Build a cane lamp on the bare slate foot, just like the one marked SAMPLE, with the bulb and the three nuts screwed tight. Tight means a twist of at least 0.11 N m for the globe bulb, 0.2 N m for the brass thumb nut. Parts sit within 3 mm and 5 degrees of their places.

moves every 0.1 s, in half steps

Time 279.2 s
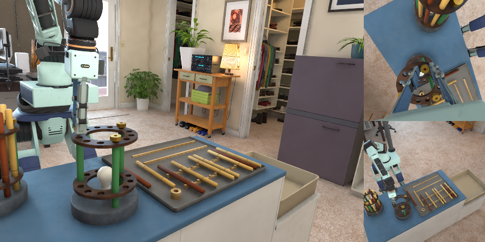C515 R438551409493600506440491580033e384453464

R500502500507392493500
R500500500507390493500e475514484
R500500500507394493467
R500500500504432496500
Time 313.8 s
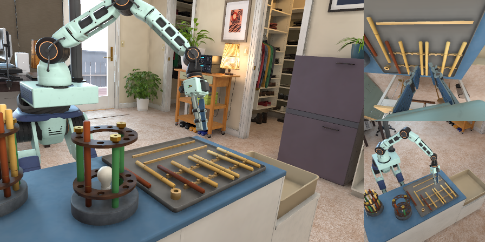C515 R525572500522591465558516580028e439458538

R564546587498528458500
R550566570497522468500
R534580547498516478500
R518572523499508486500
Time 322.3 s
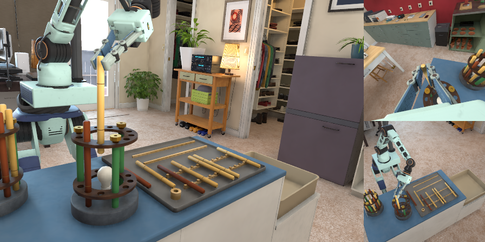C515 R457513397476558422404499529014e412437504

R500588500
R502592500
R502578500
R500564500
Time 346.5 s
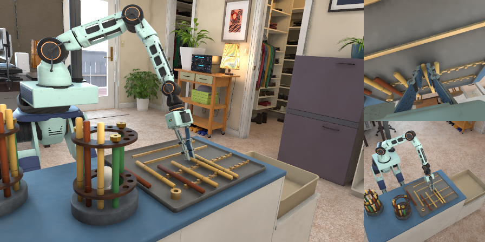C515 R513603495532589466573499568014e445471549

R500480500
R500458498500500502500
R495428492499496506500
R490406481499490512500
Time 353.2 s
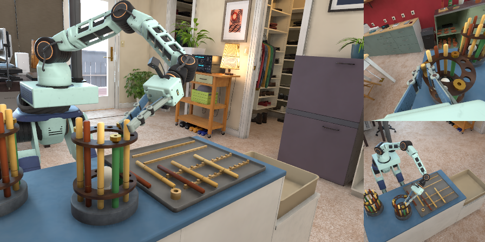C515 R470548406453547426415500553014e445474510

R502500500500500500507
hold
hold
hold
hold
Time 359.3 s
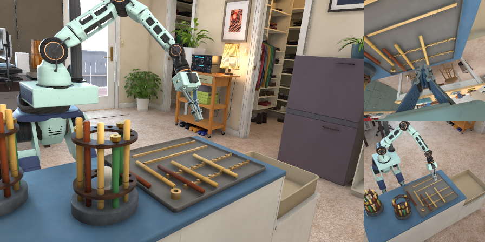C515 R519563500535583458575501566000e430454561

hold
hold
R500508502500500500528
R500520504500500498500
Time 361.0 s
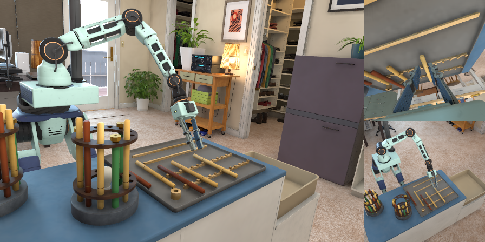C515 R520593502537583457576500565028e441473565

R498532502
R500536500
R502532500
R500528500
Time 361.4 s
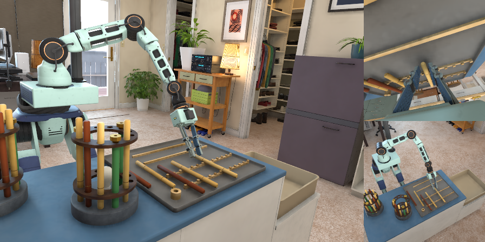C515 R519601502536583457576500565028e443479565

R500514500
R500506500
R500500500
hold
R500500500500500500472
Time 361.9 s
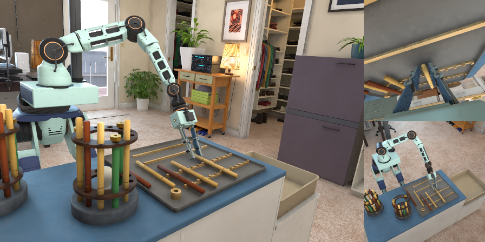C515 R519603502536583457576500565028e444480565

hold
hold
hold
hold
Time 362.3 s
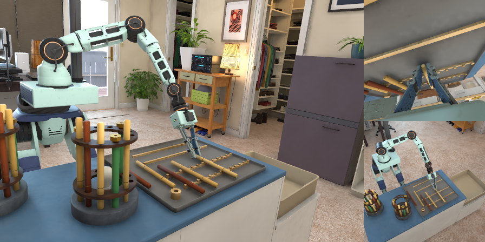C515 R519603502536583457576500565015e444480565

hold
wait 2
R500480500
R500456500
R498424500
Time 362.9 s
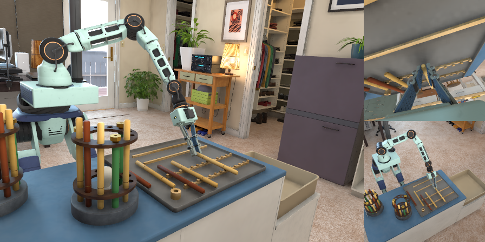C515 R519598502537582457576500565014e443477565

R498400500
R498384500
R498382496
R491380489501498506500
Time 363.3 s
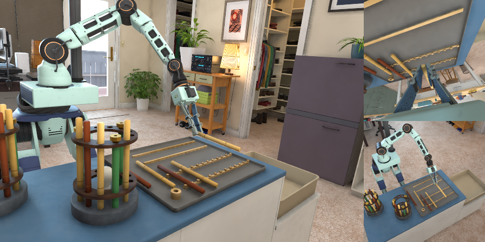C515 R519574502537583457576500565014e434460564

R480384480501492514500
R462398459500484524500
R445412442501476534500
R434424429503470540500
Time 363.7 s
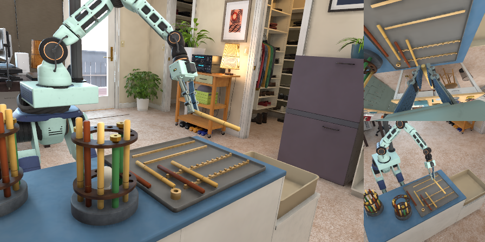C515 R511551494527588461567512573014e424444552

R429432426504468544500
R427436424502468546500
R427436424502468546500
R425436422502466548500
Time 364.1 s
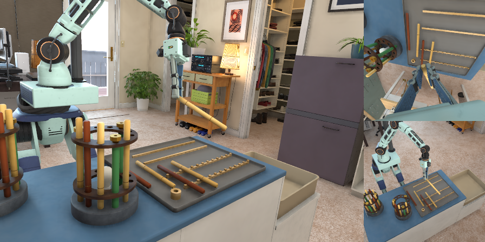C515 R498538480508594467544526586014e418437536

R427438424502466548500
R427436424502466546500e511508467
R425436424502468546500
R425436424502468546500
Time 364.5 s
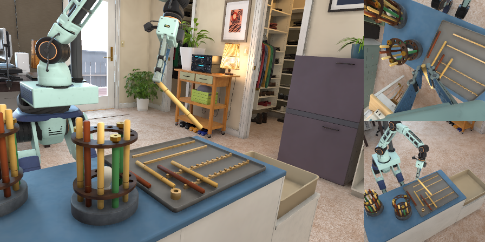C515 R480522461481593468506534594014e419437528

R427434422502468548500
R427434424502468548500
R427436424502466546500
R427434424502466546500
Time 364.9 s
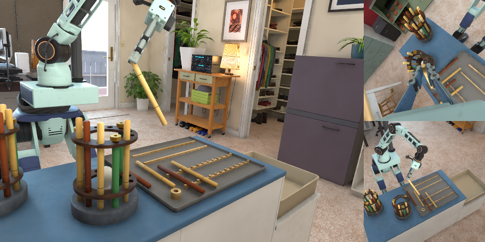C515 R464507444459583462471527592014e421439521

R427434426500468546500
R429434424500466546500
R429442424502466544500
R434478431501470540500
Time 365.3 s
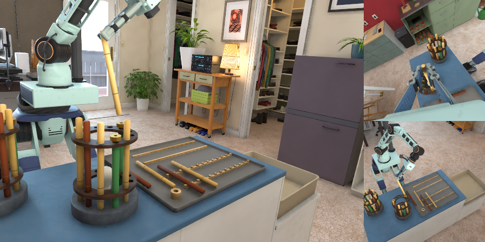C515 R448493427444567451442511581014e419439517

R447518442501476536500e502502502
R473540468500486522500e510508505
R493544491
R500528500500498500500
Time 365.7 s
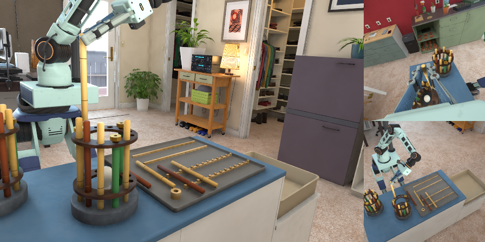C515 R440499419439557445432499573014e420440517

hold
hold
hold
hold
R500502500
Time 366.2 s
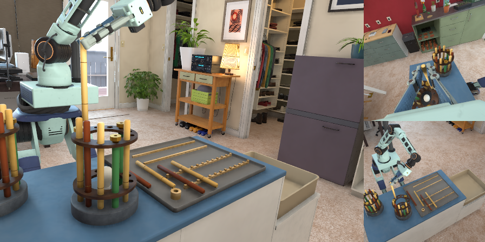C515 R441500419440557444432499573014e420440517

R502508502
R502512502
R502512502
R502510500
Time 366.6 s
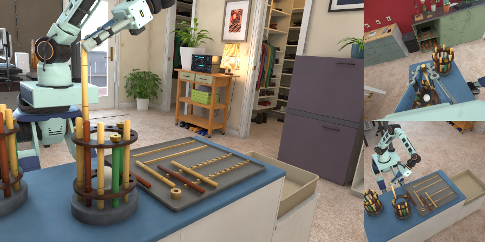C515 R441502419440557444432499573014e421440517

R502512500
R500512500
R500512500
R500510500
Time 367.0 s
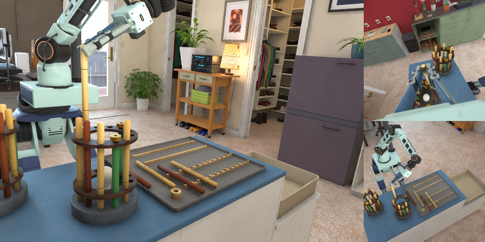C515 R441505419440557444432499573014e422441517

R500508500
hold
hold
hold
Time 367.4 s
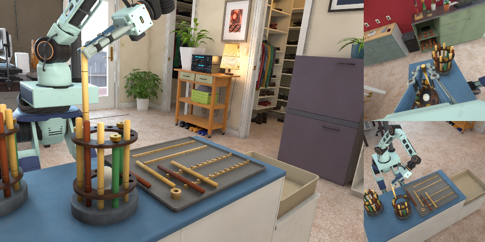C515 R441506419440558444432499573014e422441517

R500512500
R500530500
R500556500
R502576498
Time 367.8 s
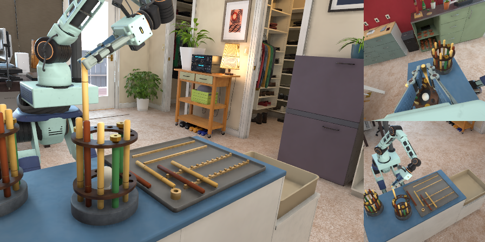C515 R441515419440557444432499573014e424443516

R502590498
R502592500
R500578500
R500560500
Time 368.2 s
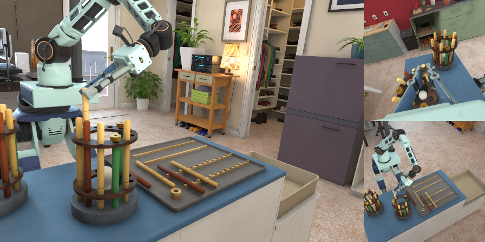C515 R441533419440557444432499573014e430449514

R500544500502500500500
R500536500
R500538498500500500500
R500546500
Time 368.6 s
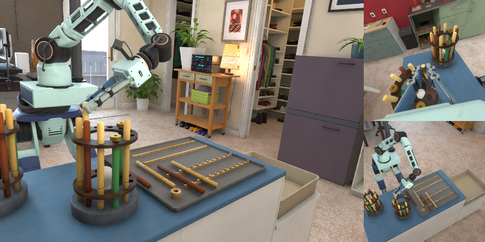C515 R441541419439557445432499573014e433453513

R500540498
R500528498
R500512498
hold
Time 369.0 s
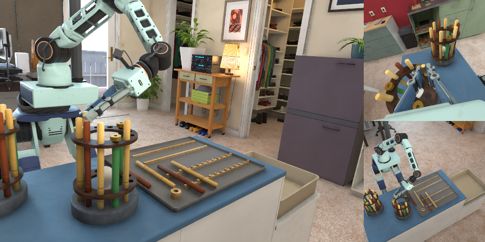C515 R441547419439557445432499573014e436457512

R500502498
hold
R500500498498500500510
R500500498500500500507
hold
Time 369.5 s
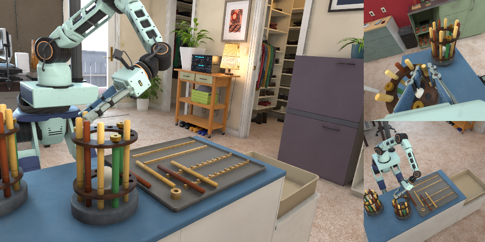C515 R441548419439557445432499573022e436457512

hold
hold
hold
R500484500
R500466500
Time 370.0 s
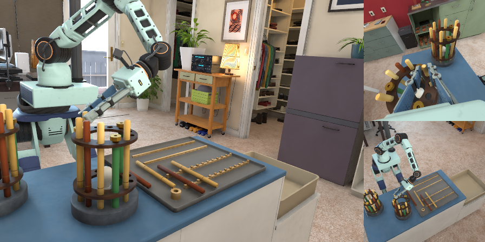C515 R441546419439557445432499573022e435456512

R500446502
R500434502
R500442500
R498460500
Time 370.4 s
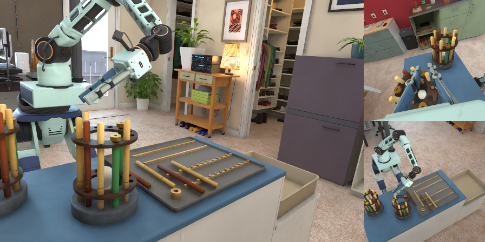C515 R441534419440558445432499573022e430450513

R498480500
hold
hold
hold
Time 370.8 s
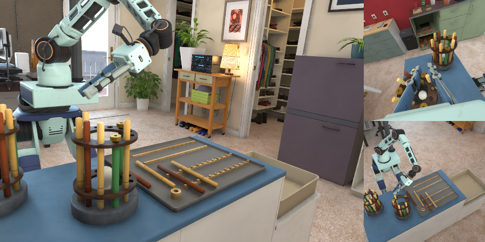C515 R441531419439557445432499573022e429449514

hold
hold
B494496500
B485490499
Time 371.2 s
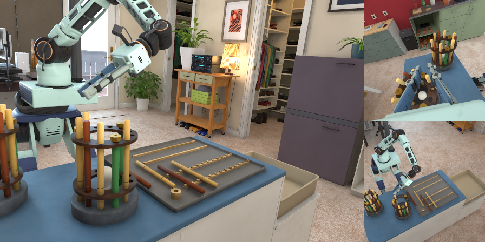C515 R439532419439557445432498573022e429449514

B474482499
B465476499
B458471499
B454468499
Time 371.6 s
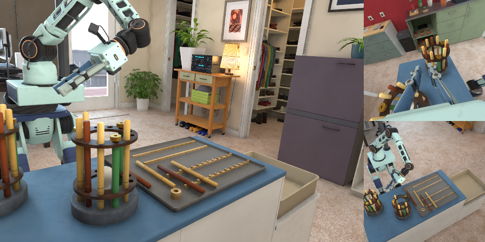C515 R420531424439557445432498574022e412449518

R500500500 B453467498
B454469498
B458472499
B463475499
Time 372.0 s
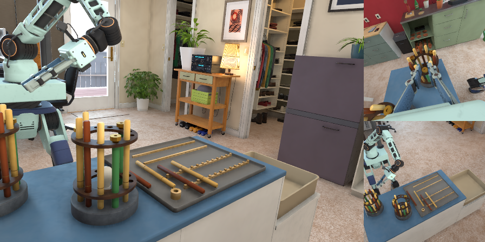C515 R396531429439557445433499574022e388449523

B472481499
B482488499
B493495500
hold
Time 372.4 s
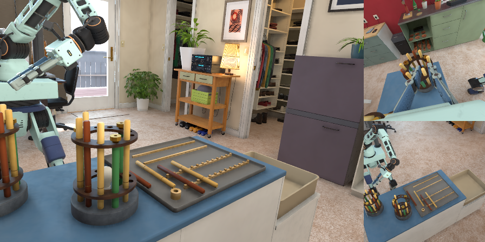C515 R388531431439558445433499574022e377449526

hold
hold
hold
hold
R514504505499504494506
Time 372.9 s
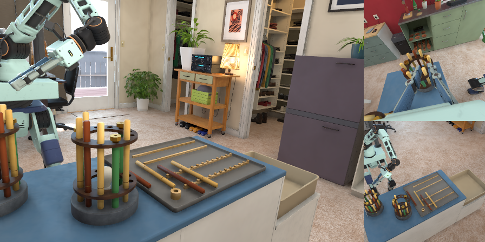C515 R389531431439557445433499574022e378449525

R531510513499510484500
R556526523500520472500
R577542532499528460500
R591552534498532454500
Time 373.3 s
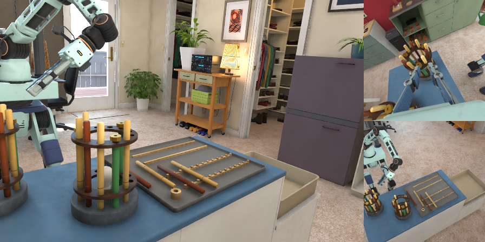C515 R398535435443566452442509581028e380452523

R598556538498534452500
R600556538498536450500
R597556536498534450500
R595554536498534450500
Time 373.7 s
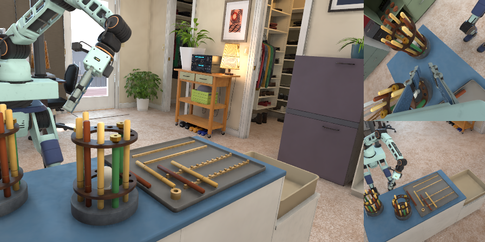C515 R419547443459584464472527592028e384458521

R598556538498534448500
R598556538498534448500
R598554538498534450500
R600554538498534450500
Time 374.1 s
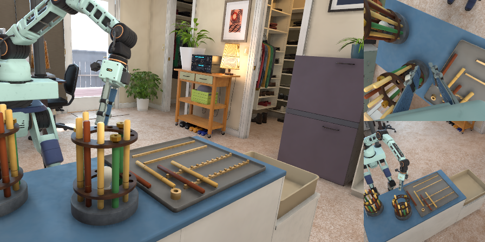C515 R443561453487595470514532594028e386461522

R599554536496534450500e516514527
R600554538496534448500e519516533
R600556538496534448500e521522534
R599554536498534448500e525530538
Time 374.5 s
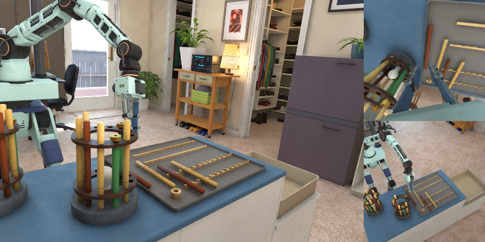C515 R465573461514593467548522585028e391466528

R595554536498532450500
R589558535496530454500
R577564530496526458500
R550558518498516474500
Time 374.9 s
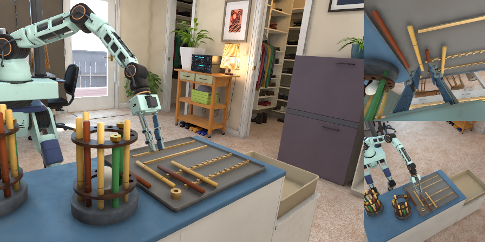C515 R484586468536585460571503570028e398477537

R519546506499506488500
R504524500
R500510500
hold
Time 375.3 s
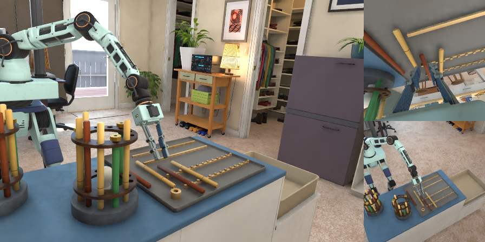C515 R486593469539582459573499568028e400483538

hold
hold
R500512500
R500526500
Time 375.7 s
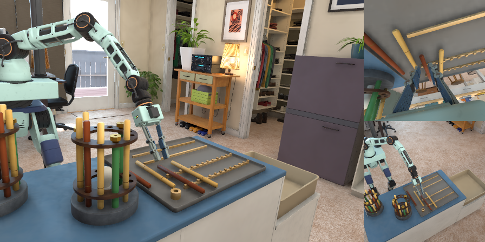C515 R486594469539582459573500568028e400483538

R500536500
R500538500
R500534502
R500528502
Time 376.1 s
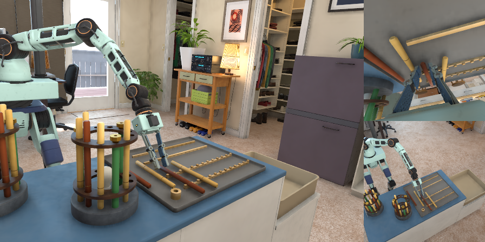C515 R486602469539582459573500568028e402489537

R500518500
R500508500
hold
R500500500498500500472
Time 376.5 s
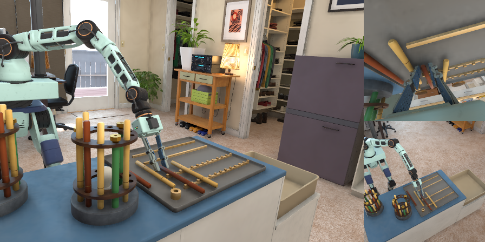C515 R486604469539582459573500568027e402491537

R500500500
hold
hold
hold
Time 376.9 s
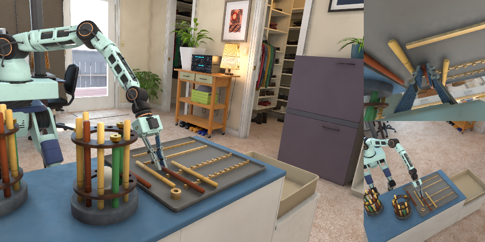C515 R486604469539582458573500568014e402491538

hold
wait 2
R500480500
R500456500
R498424500
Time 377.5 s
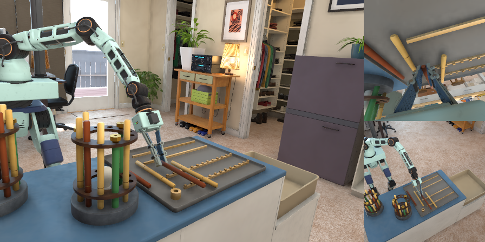C515 R486597470539582458573500569014e401488538

R498400500
R500382500
R498378500
R500378500
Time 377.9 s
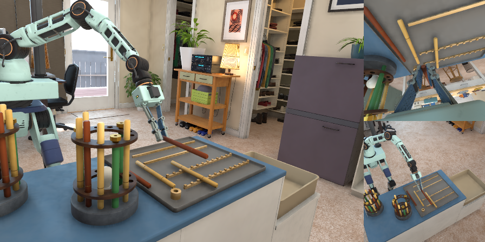C515 R486571470539582458573500569014e396472540

R500376498502500500500
R497380494504504500500
R495378488508510497500
R492380481517518492500
